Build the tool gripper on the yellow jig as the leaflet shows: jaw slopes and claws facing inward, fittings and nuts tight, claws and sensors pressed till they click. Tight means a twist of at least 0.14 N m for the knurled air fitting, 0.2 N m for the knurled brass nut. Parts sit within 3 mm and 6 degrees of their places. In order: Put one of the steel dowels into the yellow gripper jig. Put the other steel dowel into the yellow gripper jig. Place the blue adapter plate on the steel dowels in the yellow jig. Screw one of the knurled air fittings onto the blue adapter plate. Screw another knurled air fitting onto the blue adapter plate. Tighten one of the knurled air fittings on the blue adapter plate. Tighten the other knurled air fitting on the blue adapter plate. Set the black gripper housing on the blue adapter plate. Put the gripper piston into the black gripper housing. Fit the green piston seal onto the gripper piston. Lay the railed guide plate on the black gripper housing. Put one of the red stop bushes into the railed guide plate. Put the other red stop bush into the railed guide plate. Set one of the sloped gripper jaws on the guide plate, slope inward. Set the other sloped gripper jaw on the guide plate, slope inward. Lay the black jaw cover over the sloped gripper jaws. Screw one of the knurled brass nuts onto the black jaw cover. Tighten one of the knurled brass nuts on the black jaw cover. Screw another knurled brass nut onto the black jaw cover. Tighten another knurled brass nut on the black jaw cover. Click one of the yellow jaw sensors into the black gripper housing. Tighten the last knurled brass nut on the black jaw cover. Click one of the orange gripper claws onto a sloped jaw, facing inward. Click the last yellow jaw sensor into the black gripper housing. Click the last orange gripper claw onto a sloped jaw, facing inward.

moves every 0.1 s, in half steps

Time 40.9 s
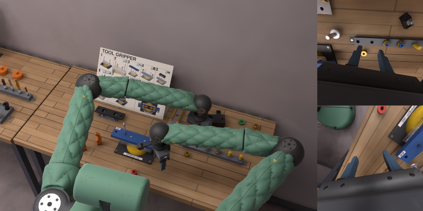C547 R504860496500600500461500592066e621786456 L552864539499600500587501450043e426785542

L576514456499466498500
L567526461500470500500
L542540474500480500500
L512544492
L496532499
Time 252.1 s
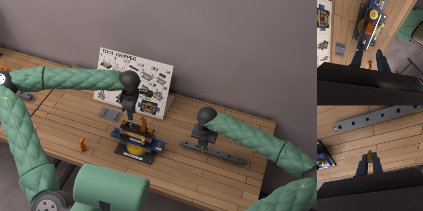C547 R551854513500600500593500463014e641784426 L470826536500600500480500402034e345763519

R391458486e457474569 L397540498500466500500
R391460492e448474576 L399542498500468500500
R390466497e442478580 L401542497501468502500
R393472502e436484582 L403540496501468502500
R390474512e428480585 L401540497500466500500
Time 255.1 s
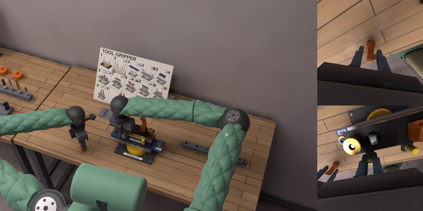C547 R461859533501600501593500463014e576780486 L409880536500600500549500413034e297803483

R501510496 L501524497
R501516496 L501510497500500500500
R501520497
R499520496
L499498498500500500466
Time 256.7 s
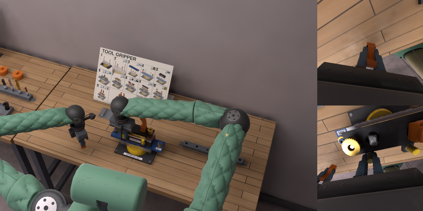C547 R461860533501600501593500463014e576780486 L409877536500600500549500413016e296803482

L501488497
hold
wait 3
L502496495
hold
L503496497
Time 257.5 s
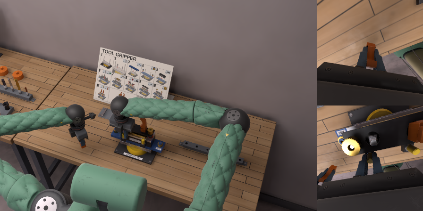C547 R461860533501600501593500463014e576780486 L409877536500600500549500413016e296803482

hold
hold
R499494496500498500510
hold
hold
hold
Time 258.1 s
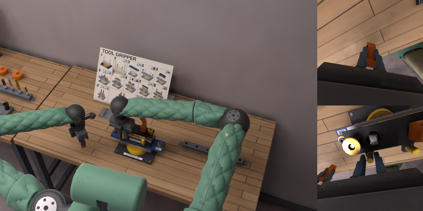C547 R461860533501600501593500464024e576780486 L409877536500600500549500413016e296803483

R501492497 L504494499500502500500
R504472499 L519482500500508500500
R502448495 L537464502502514499500
R505434477500496500500 L556444503502522499500
R507434453500488500540 L569432503500528500500
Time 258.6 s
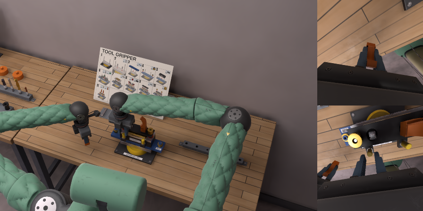C547 R461851531501600501594499465024e577776484 L416870537501600500540500408016e300799488

R512458426500480500540 L576426505500532500500e560450566
R516486403498472501540 L577426507500532500500e561448563
R517500392498470501540 L577426507500532500500e564448560
R515504393498470501540e529502485 L574428505500532500500e562452554
R514506391500470500534 L574428505500532500500e565450551
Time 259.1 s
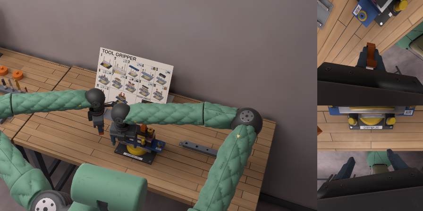C547 R465847508500600501599500488097e586772479 L436852539500600500512500401016e315785503

R514504395500472500500 L574428505500530500500
R513502411498476501500 L579428506502532499500
R511500435498482501500 L580430505502534499500
R506500464498490501500 L580434505500534500500
L581442507500534500500e577462543
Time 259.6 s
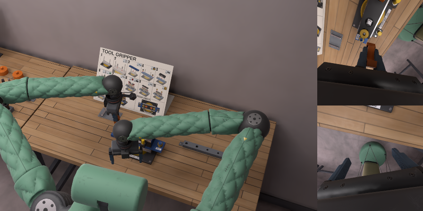C547 R468848488500600501600500507110e591772476 L456834541500600500482500402016e333773515

L577472507500532500500e574474541
L568506506500528500500e567492540
L540534500499516498500e544512529
L515540499
L501528496
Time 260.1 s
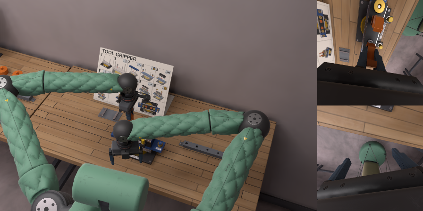C547 R468848488500600500600500507110e591772476 L470836543500600500463500407016e345771522

L499508496502500499500
hold
hold
hold
hold
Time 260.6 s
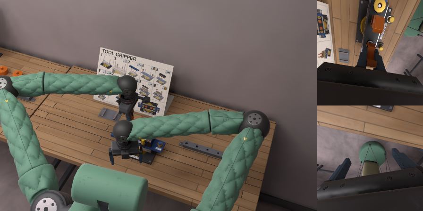C547 R468848488500600500600500507110e591772476 L470838543501600500463501407016e345771522

hold
R501498497
hold
hold
hold
L503506497501500502500
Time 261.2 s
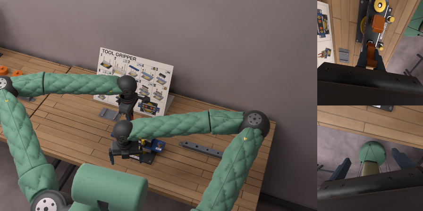C547 R468848488500600500600500507110e591772476 L469838543501600500463500407016e345771522

L503516497499500504500
R501498497 L503516497
L501512497
L499514496
L499516496
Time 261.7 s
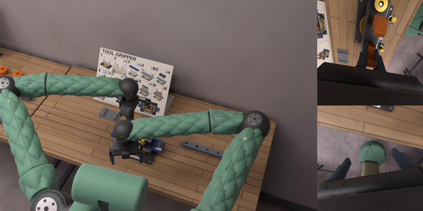C547 R468848488500600500600500507110e591772476 L469842543499600500463500407016e346773523

L503516497
L503512497
L501508497
L501508497
L501514497
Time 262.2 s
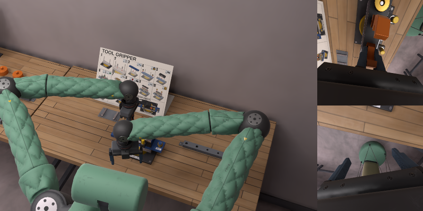C547 R468848488500600500600500507110e591772476 L470845543499600500463500407016e347774524

L501518497
hold
L501514497
L501504497e508498504
L501492497
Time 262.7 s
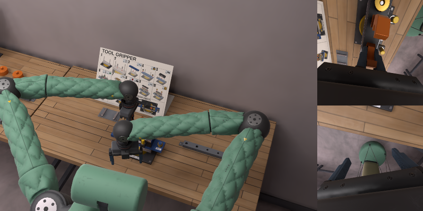C547 R468848488500600500600500507110e591772476 L470845543499600500463500407016e347774524

L501490497
hold
L501490496
hold
hold
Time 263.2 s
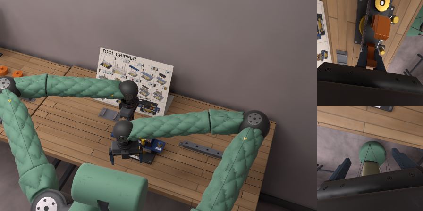C547 R468848488500600500600500507110e591772476 L470845543499600500463500407016e347773524

hold
L501492496501500502510
L501492496501500502508
hold
L501498497
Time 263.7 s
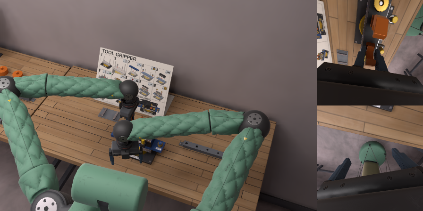C547 R468848488500600500600500507110e591772476 L470844542499600500463500407024e347773524

L502486499
L502462499
L501436497
L501418496e502474493
L497410503e501472491
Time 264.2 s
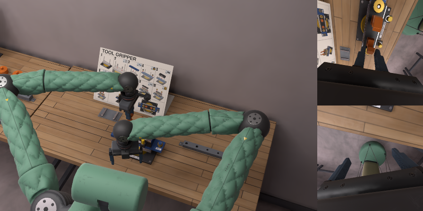C547 R468848488500600500600500507110e591772476 L470831543499600500463500407024e346769522

L493416515e501476491
L481436541500500500540e495492493
L467468569500500500540e489510498
L459494587500500500540e488522502
L455504593500500500540e491524503
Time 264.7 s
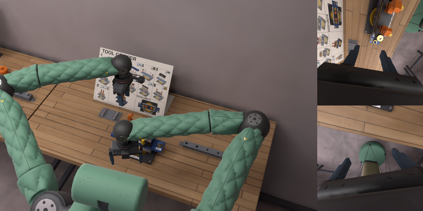C547 R468848489500600500600500507110e591772476 L462821559499600500463499407066e343767519

L455504593500500500540e493522505
L456502590502500499536e498522507
L462502579e503516508
L469502562
L481498541
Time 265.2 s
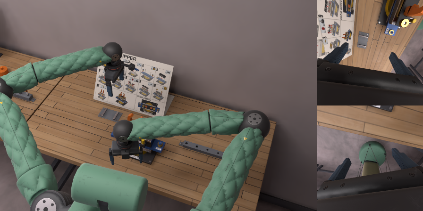C547 R468848488500600500600500507110e591772476 L451822580500600500463500407110e340771519

L493498515
hold
hold
L501496497500500500500
L501496497
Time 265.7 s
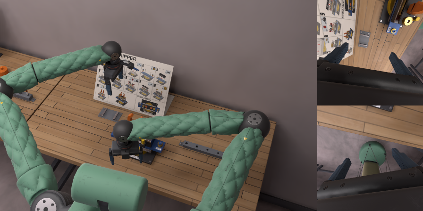C547 R468848488500600500600500507110e591772476 L451822581500600500463500407110e340771519

hold
hold
hold
hold
hold
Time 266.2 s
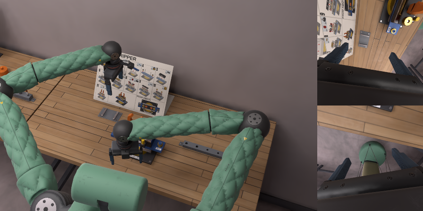C547 R468848488500600500600500507110e591772476 L451822581500600500463500407110e340771519

hold
hold
hold
hold
hold
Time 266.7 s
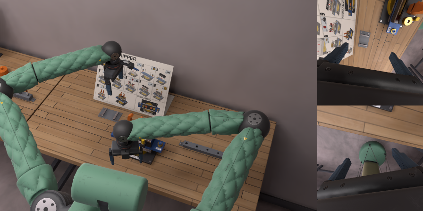C547 R468848488500600500600500507110e591772476 L451822581500600500463500407110e340771519

done
